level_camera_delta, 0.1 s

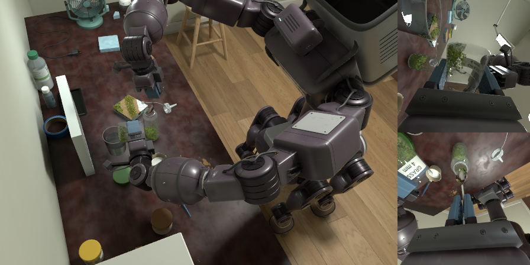R -106 785 785, 23 97 -3, 14 0 99, 7. L -164 865 686, -27 0 96, -3 -100 -1, 63. Camera 1015, 4 78 62, 100 -5 0

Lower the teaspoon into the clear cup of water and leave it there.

R492499501498500489493 L500500500500500500494
